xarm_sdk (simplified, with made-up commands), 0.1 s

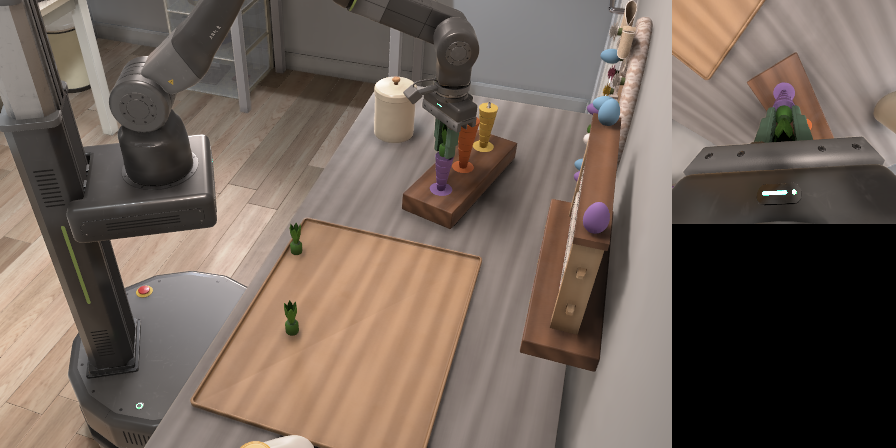R 645 -179 150, 0 0 -100, -35 94 0, 22. Base. Camera 229 -1293 934, 13 76 -64, 98 -18 -1
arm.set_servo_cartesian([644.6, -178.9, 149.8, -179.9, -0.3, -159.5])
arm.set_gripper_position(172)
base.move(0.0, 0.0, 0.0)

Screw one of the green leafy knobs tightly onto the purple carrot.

arm.set_servo_cartesian([645.6, -178.3, 147.9, -179.7, 0.1, -185.5])
arm.set_gripper_position(0)
base.move(0.0, 0.1, 0.0)
